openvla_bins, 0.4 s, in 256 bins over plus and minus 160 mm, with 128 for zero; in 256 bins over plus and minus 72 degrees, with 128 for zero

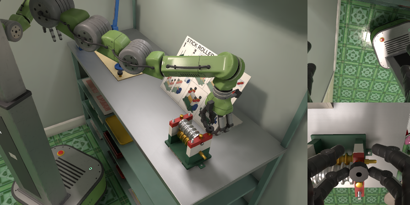R 218 88 925, -2 77 64, 52 55 -65, 36, tips 18 -26 147, 18 26 147, -18 21 145, -18 -21 145. L -594 -401 1495, -2 77 63, 62 50 -60, 126, tips 18 74 147, 18 -74 147, -18 -74 147, -18 74 147. Base. Camera 809, 2 -77 -63

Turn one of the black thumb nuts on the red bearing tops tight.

124 126 131 129 96 101 73 128 128 128 128 128 128 128 132 129 128 125 129 128 128 128 128 128 128 255 128 128 128 128 128 128 128 128 128 128 128 128 128 128 128
